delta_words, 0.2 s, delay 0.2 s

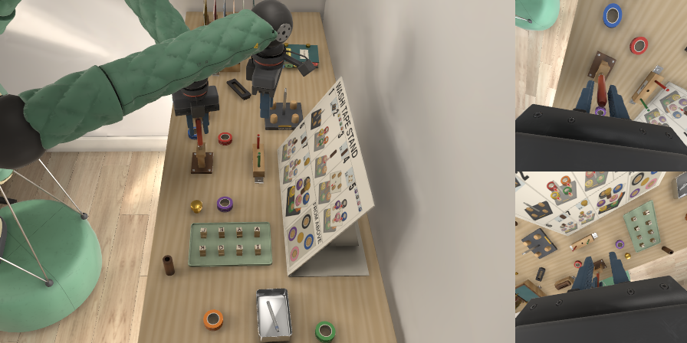R 33 681 828, 0 100 0, -21 0 -98, 30. L -141 840 926, 0 100 0, 97 0 22, 27. Camera 973, 1 73 68, 100 -2 0

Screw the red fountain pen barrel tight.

R right 0 L up 1 ccw 29
